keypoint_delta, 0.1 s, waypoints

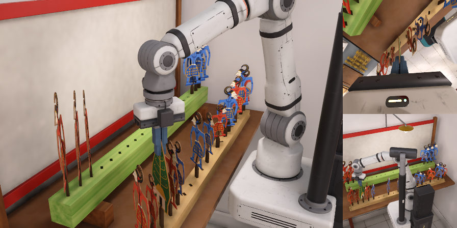R -26 397 750, 1 100 0, 90 -1 44, 1. Base. Camera 1468, 0 38 93, 100 0 0

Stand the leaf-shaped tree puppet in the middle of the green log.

R500440520504500502496501498
